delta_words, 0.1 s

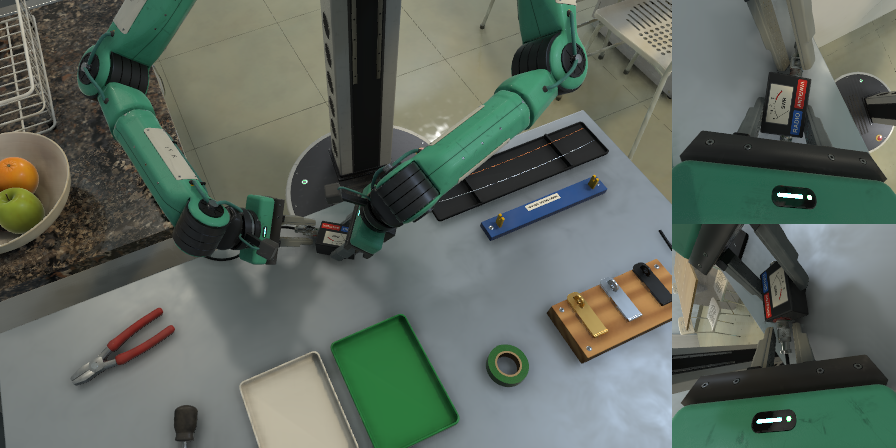R -90 833 505, 71 63 32, -17 59 -79, 24. L -26 840 488, -49 86 12, 23 0 97, 49. Camera 1740, -4 85 53, 100 4 0

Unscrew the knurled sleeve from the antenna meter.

R right 0 tipaway 0 L right 0 tipaway 0 close 10
